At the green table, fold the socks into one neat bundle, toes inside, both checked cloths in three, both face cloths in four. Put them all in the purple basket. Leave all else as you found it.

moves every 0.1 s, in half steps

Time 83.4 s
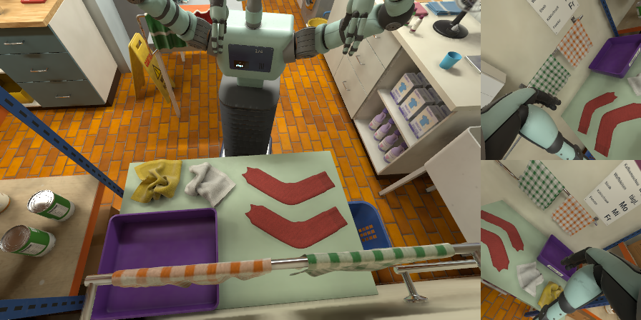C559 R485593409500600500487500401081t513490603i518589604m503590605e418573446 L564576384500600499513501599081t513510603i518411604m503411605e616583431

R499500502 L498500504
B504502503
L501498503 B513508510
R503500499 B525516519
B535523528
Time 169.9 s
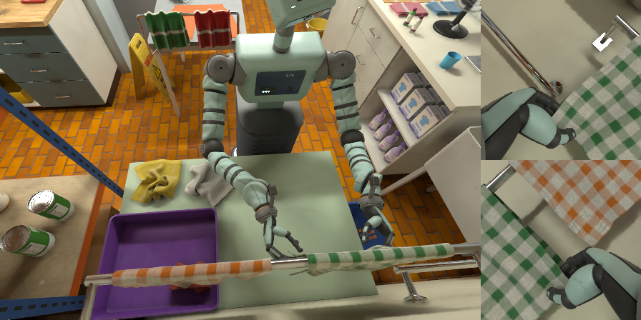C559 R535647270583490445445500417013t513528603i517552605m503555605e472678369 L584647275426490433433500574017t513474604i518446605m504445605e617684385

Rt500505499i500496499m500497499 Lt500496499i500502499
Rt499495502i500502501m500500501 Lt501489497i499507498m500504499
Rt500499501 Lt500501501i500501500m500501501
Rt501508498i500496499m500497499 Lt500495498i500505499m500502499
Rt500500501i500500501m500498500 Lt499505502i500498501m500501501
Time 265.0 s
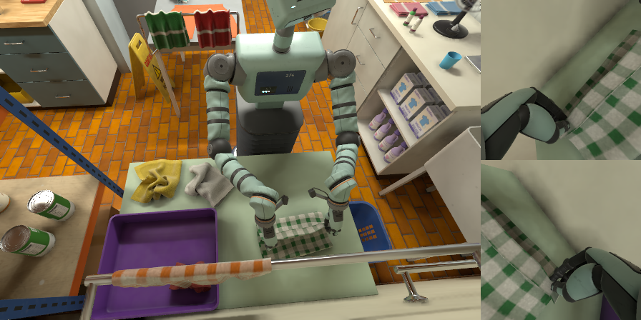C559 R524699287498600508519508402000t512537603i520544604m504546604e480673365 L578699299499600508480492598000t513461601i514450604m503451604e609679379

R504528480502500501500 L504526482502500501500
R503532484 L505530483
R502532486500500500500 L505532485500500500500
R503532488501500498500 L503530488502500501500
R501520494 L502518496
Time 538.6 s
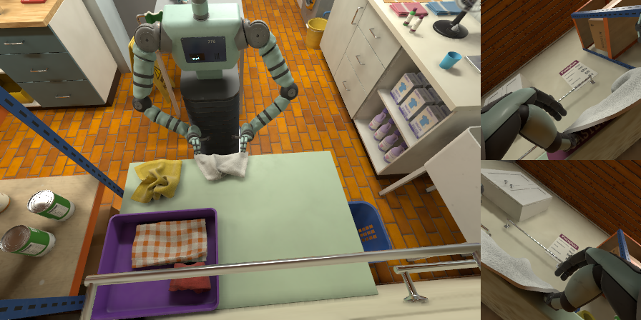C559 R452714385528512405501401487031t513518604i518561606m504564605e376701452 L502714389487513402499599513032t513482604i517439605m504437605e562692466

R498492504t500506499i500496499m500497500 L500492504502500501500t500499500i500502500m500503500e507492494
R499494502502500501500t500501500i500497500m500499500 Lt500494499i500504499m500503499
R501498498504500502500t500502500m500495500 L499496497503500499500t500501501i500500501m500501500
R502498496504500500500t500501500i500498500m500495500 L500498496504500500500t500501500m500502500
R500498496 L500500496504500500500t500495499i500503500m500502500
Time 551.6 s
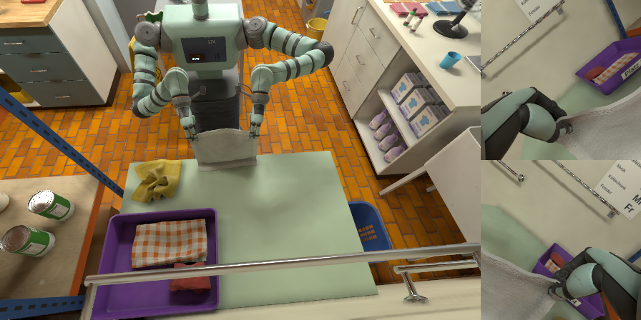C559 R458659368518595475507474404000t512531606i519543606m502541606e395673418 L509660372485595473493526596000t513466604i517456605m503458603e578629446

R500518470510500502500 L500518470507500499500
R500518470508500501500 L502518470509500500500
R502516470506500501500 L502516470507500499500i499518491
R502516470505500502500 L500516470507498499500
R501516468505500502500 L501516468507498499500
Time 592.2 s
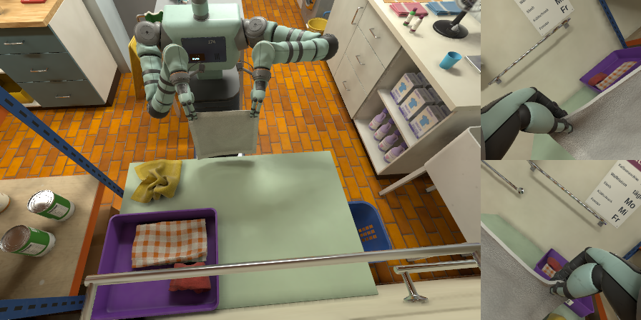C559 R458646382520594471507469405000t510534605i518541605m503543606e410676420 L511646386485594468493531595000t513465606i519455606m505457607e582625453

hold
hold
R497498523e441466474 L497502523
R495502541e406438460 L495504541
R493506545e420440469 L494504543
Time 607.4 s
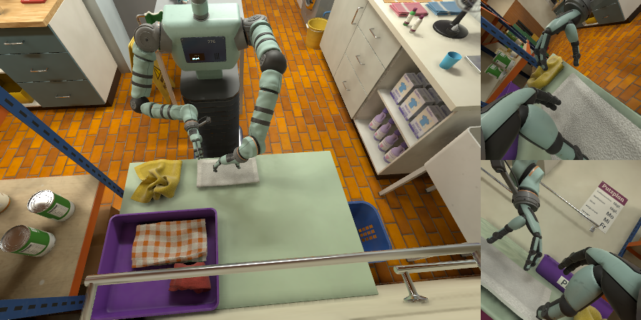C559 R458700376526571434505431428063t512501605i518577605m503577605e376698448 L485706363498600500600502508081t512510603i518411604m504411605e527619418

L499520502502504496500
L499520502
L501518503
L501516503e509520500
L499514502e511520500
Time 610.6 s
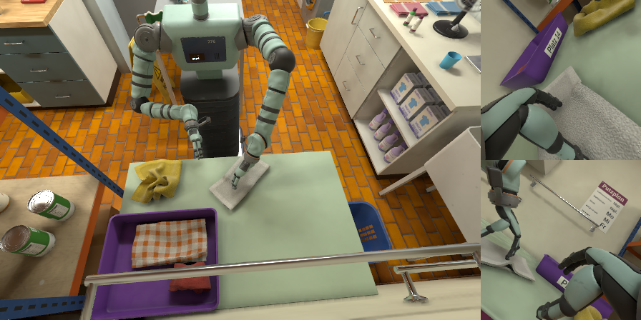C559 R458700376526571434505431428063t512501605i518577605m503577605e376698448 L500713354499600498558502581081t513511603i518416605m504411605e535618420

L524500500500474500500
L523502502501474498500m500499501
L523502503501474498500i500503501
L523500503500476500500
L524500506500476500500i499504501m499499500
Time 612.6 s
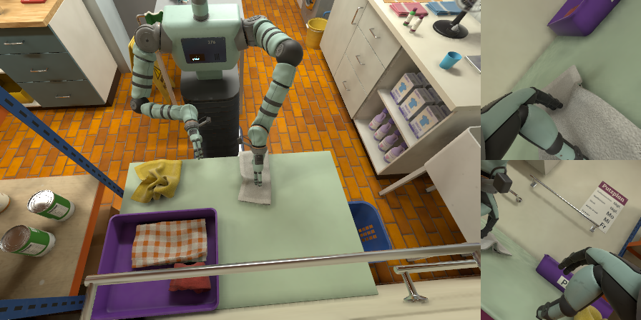C559 R458700376526571434506431428063t512501605i518577605m503577605e376699448 L516713359500600499493501600081t513510603i517419606m503410605e541613423

L499502502500500500500i501502500
Li501501500m501500500
hold
hold
Li500501500m500501500
hold
Lt501499500
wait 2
Lt501499500
Lt501498500i500502500
hold
Lt500498500
Lt500498500i500504501
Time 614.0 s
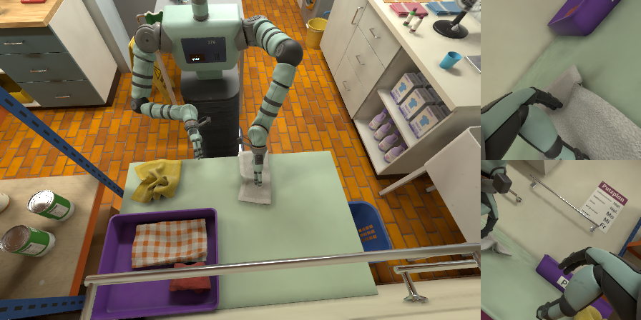C559 R458700376526571434505431428063t512501605i518577605m503577605e376699448 L516713359500600499492501600081t513508603i518419606m504410605e541613423

Lt500497500i500505501
hold
Lt500498501
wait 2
Lm499500500
Lt500499500i499503501
hold
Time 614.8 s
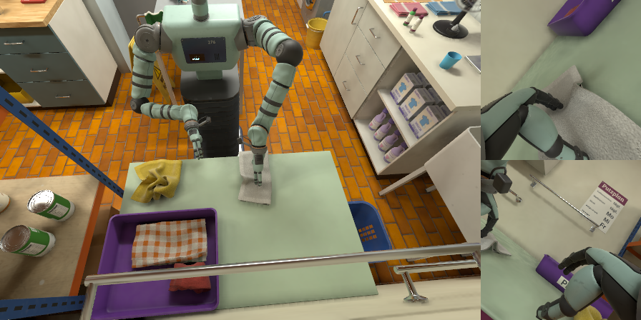C559 R458700376526571434505431428063t512501605i518577605m503577605e376699448 L516713359500600499492501600078t513506604i517420606m503411605e541613423

Li500504501
Li500503500
Li500502500
hold
hold
Lm500499500
Lt501500499
Li500501500
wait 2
Li501502501m500499501
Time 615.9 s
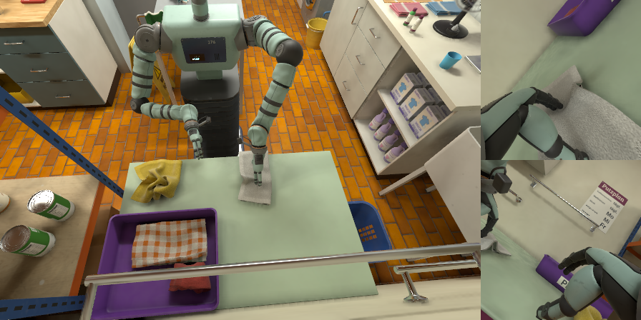C559 R458700376526571434505431428063t512501605i518577605m503577605e376699448 L516713359500600498492502600078t514507602i517420606m503411605e541613423

hold
L499498502
L500490504i500501500
L499484506m500498499e508490506
L499482508t499503501i500499499m500499499e514490508
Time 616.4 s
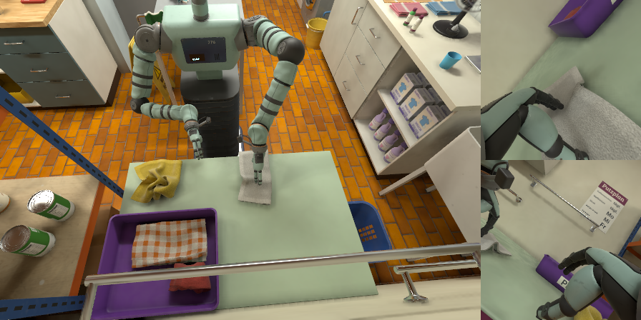C559 R458700376526571434505431428063t512501605i518577605m503577605e376699448 L516710359500600499492501600078t514506602i518422607m503409606e542611423

L501484513t499502502i500493499m500502500e520496509
L499488522496500500500t499503501i500490498m500501500e531498514
L500490529493500501500m500502500e537506514
L499494537493500501500m500500499e547514518
L498494543491500500500e553516524
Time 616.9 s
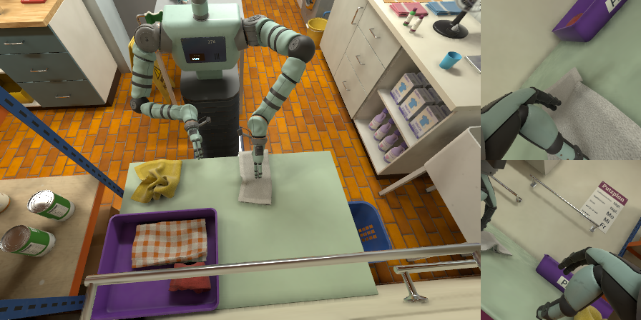C559 R458700376526571434506431428063t512501605i518577605m503577605e376698448 L516707366500600493492507599081t513510603i518412605m503411605e551612428

L499494546491500500500e554520526
L499496548493500501500e548520526
Re500500500 L498498545493502501500m500501500
L498500543491502500500
L499504541487500501500
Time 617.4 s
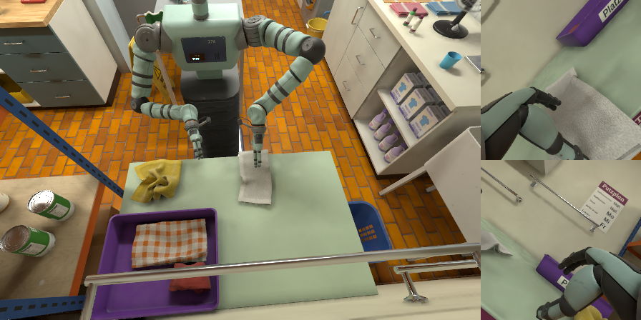C559 R458700376526571434506431428063t512501605i518577605m503577605e376698448 L516706378499599484493516598081t513510603i518412605m503411605e563617434

L499506537482500501500
L498512539479502502500
L498514539479502502500
L500514535479502502500e527554518
L500516530479502502500e526558520
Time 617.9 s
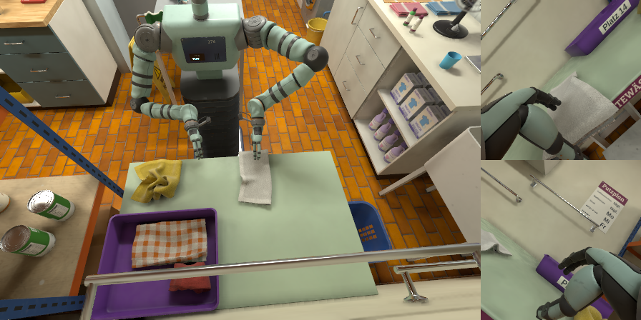C559 R458700376526571434506431428063t512501605i518577605m503577605e376698448 L516709387497594465493535594081t513510603i518412604m503412605e570628438

L499516526479500502500e519558517
L499516522478502501500t500499500i500501500e519562522
L500516515476502500500e517568525
L500516511473502501500t500498501i500501501m500502501e516566527
L500516511473504501500e512562527
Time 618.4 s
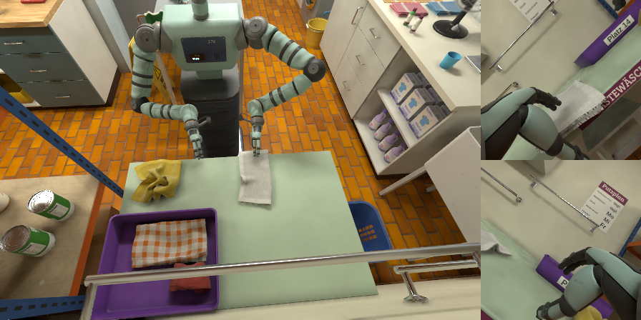C559 R458700376526571434506431428063t512501605i518577605m503577605e376698448 L516713391495583445494555583081t513509604i518412605m503413605e576645444

L500514511473504501500t500498501i500502501e509560528
L498514510471504502500m500501500e505560528
L499514508471504502500m500499500e502558529
L499512506473504501500t500494501i500501500m500501500e500552529
L500512504473504501500t500499500i500499500e499550528
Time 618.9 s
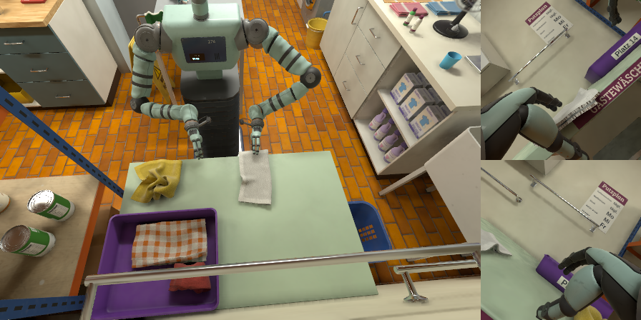C559 R458700376526571434506431428063t512501605i518577605m503577605e376698448 L516716392492566425495575567077t513504605i518416606m503414606e577660452

L500510504471504500500t500498500i500502500m500500499e494550528
L501508503470504500500t500492501i500505501m500503500e492548527
L499506502470504500500t500498500i500503500m500503500e489546524
L500508500470504500500t500497499i500503499m500505500e488546523
L501508498470504500500i500502499m500505500e485544524
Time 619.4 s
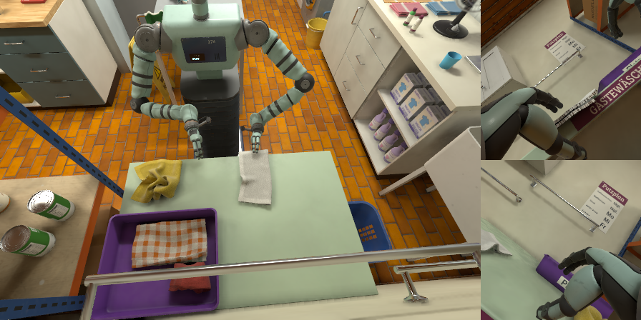C559 R458700376526571434506431428063t512501605i518577605m503577605e376698448 L516718391489542410497590543068t513500605i517420605m503418605e575674459

L501506498471504500500t500498500i500503500m500505500e483540519
L500504496471504500500t500498500m500501500
L500504496476504500500t500492501i500505501m500502500
L499500497487502501500t499500500i500499500m500501500
Lt500496500i500502500m500503500
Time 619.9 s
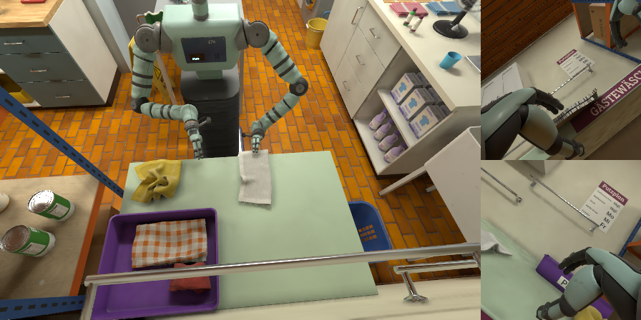C559 R458700376526571434506431428063t512501605i518577605m503577605e376698448 L516718390486524404498597524061t513496605i517423606m503422605e571682462

Lt500503499i500498499m500501500
Lt500499500i500499500
Lt500501500i500502500m500502500
L501494498498500499500t500496500i500502500
L500490496495500498500t499500500i500499500m500501500
L501492494t500499500i500503500m500503500
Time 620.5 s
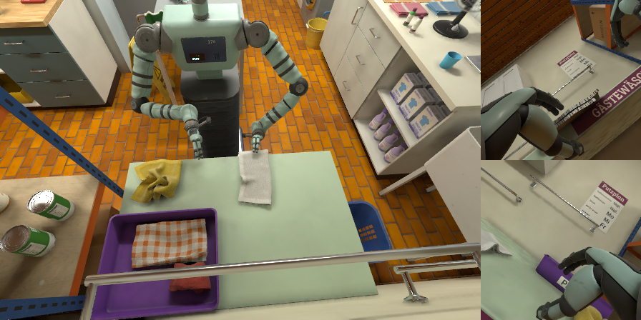C559 R458700376526571434506431428063t512501605i518577605m503577605e376698448 L516717389487522403499598522058t513495605i517423606m504424605e570681462

L500492496496500500500t500494500i500505500
L501492498494500499500t500500499i500499500m500501500
L501494498t500496500i500502500m500505500
L501494498498500499500i500503500m500505500
L500494500t500495500i500507500m500505500
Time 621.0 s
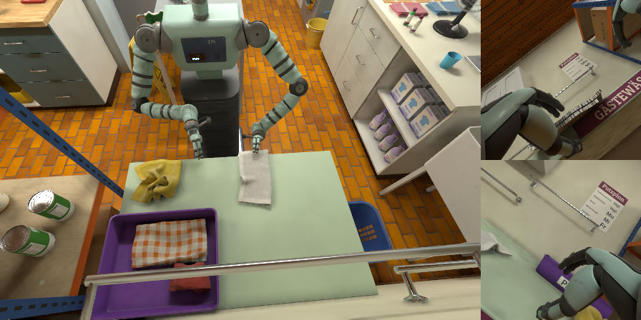C559 R458700376526571434506431428063t512501605i518577605m503577605e376698448 L516715388487519403499598519049t513491605i517429606m504430605e570681461

L499494502i500503500m500504500
L499494502497500501500t500496500i500504500m500505500
L500494500t500497500i500504500
L500496500498500499500t500496500i500505500m500505500
Lt500496500i500505500
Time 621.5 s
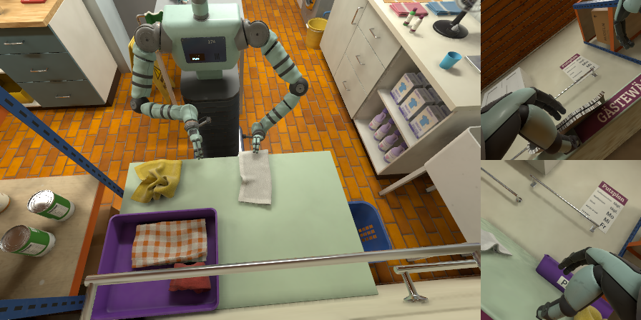C559 R458700376526571434506431428063t512501605i518577605m503577605e376698448 L516714388487518402499598518038t513486604i517434606m504436605e570681461

L499498502t500494499i500505499m500503499
Lt500501500i500502500m500501500
L499498502t499500500i500502500
Lt500492499i500507499m500503500
L499498502t500498500i500502500m500502500
Lt501493499i500505499m500503499
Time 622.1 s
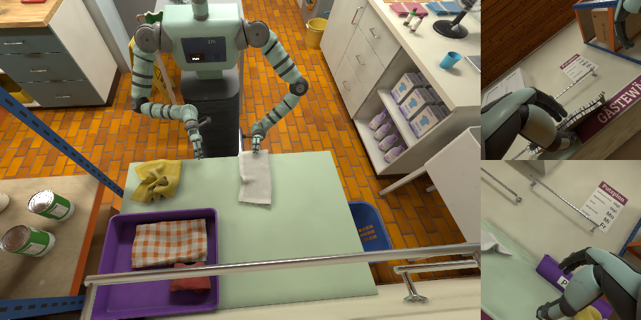C559 R458700376526571434506431428063t512501605i518577605m503577605e376698448 L516714388487518402499598518025t513479604i517442605m504440605e570681461

Lt500502500i500498500m499500500
Li501500500m499500500
L498498504t500498500i500502500m500501500
Lt500501500i500499500m501500500
Lt500494500i500503500m501502500
Lt500501501i500500501m500500501
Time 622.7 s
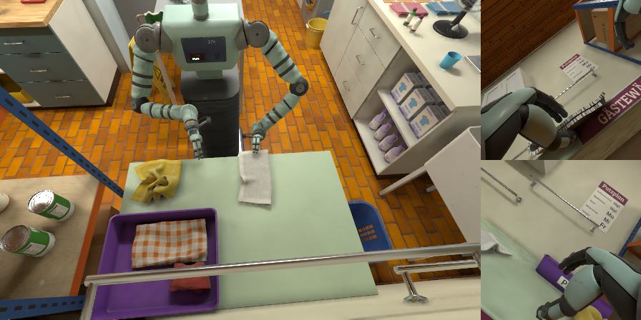C559 R458700376526571434506431428063t512501605i518577605m503577605e376698448 L516714388487518402499598518022t513477604i518443605m504442605e571681461

Lt500500501i500501500m499500500
Lt501492498i500506498m500504499
Lt500499500i500501500m500501500
Lt500494499i500504500m500502500
Lt499503501i500498501
Lt499500500i500501500
L498500504502500501500t501492498i500505498m500504499
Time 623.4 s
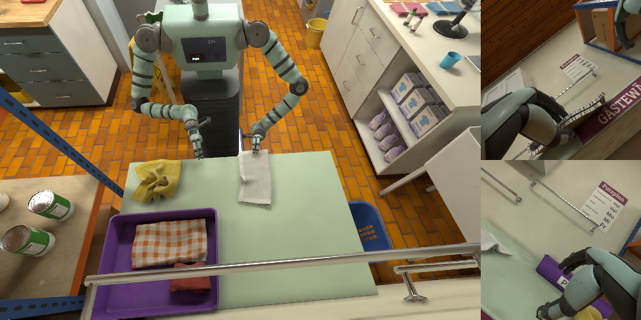C559 R458700376526571434506431428063t512501605i518577605m503577605e376698448 L516714388487518402499598518017t513475604i518446605m503444605e571681461

L500502504t500498500i500503500m500503500
L501504503t500498501i500503501m500504501
L499504502502500501500t499500501m500504501
L499504502t500498500i500503500m500505500
L499504502503500499500t501493498i500506498m500503499
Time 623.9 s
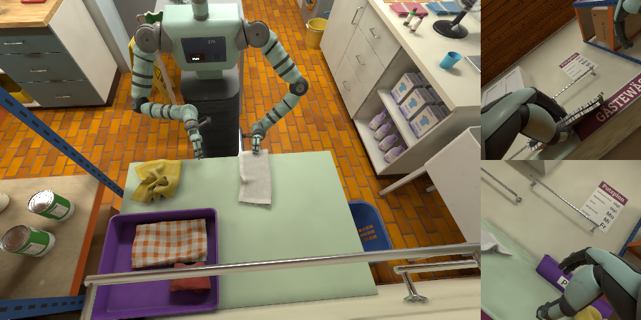C559 R458700376526571434506431428063t512501605i518577605m503577605e376698448 L516715388486519403498598519008t513471604i518450606m503450606e570681462

Lt502482493i499513495m500506497
Lt503474488i499518492m501509495
Li499518492
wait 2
L501500503t504477489
Lm500509496
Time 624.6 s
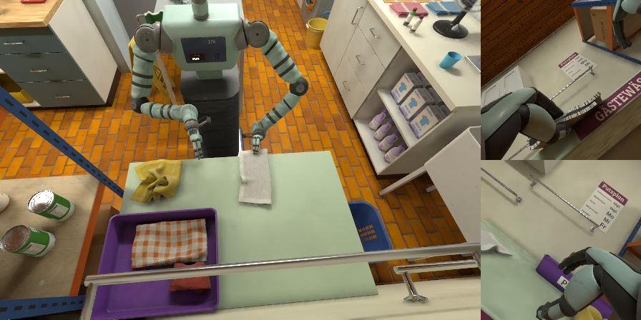C559 R458700376526571434506431428063t512501605i518577605m503577605e376698448 L516715388486520403499598520002t512466603i514452605m504451605e571681461

hold
Lt504477488i502519491
hold
hold
Lt503477488
L499500502502500501500
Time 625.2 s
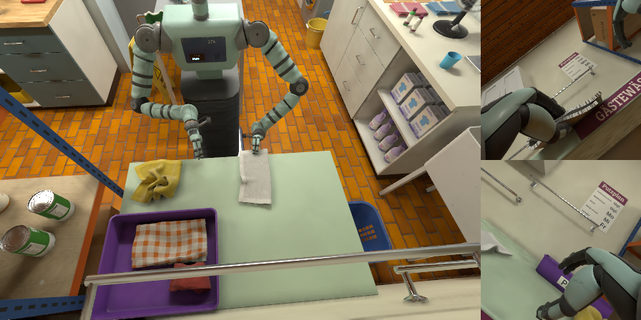C559 R458700376526571434506431428063t512501605i518577605m503577605e376698448 L516715388486520403499598520002t513466603i518452605m504451605e571681461

L500494504504500500500
L499488508506500501500
L500484511508500501500
L500482511509500500500
L500482511509500500500
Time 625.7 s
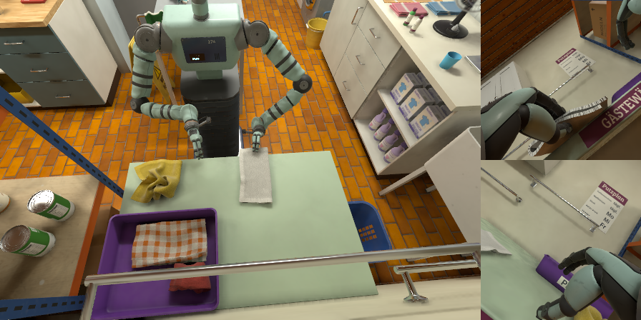C559 R458700376526571434506431428063t512501605i518577605m503577605e376698448 L516712390486527405498596528002t513466603i518452605m504451605e574677462

L498480510508500501500
L500478511511500500500
L501478513513500501500
L500478515514500502500t503476488
L500476515514500502500i498519492
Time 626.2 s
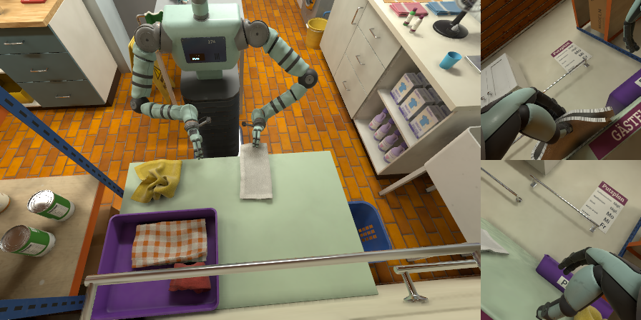C559 R458700376526571434506431428063t512501605i518577605m503577605e376698448 L516706394486539409497592540002t513467603i518452605m504451605e579671464

L500474515515500500500
L498474514515500500500m500509496
L500474511514500502500
L499474506514500502500
L501476503517500501500t503474487
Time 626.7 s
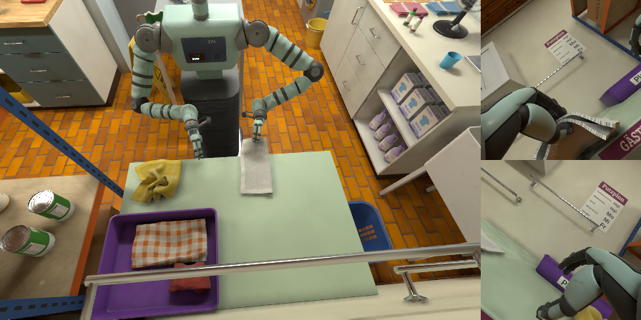C559 R458700376526571434506431428063t512501605i518577605m503577605e376698448 L516700396486552416496585553002t514468604i519453605m503453604e584663465

L501476503517500501500i497518491
L499474502517500501500m501508496
L500474500517500501500
L500476500517500501500e508460492
L500474500517500501500
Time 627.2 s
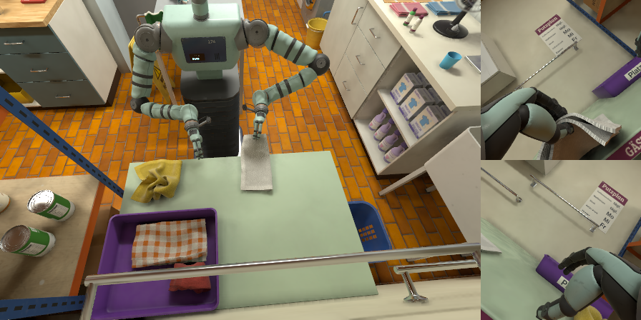C559 R458700376526571434506431428063t512501605i518577605m503577605e376698448 L517694396485565426495574567002t514468604i520454605m504453604e586653465

L500474500519500502500
L499476502519500502500
L499482502511500500500
hold
hold
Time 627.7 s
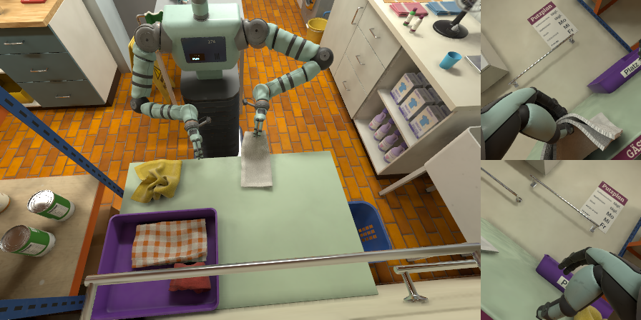C559 R458700376526571434506431428063t512501605i518577605m503577605e376698448 L517690396484573433495567574002t514468604i520454605m504453604e588646464

hold
hold
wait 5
L501494494511500500500
L503492484520502500500
L504490482522504499500
